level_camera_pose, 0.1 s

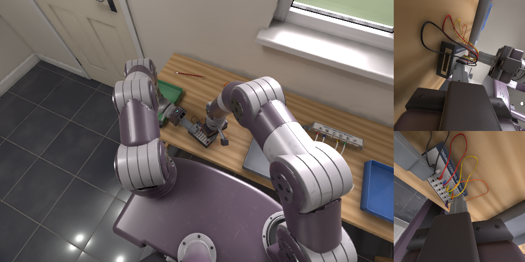R 71 791 355, 1 100 0, 85 -1 52, 0. L -14 801 392, 78 32 -54, 29 -95 -15, 0. Camera 844, 0 90 44, 100 0 0
R518698339501600500585499552000 L496700348578532446529405485000

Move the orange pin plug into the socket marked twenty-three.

R517698339500600500585500553000 L497702348577534446531406485000
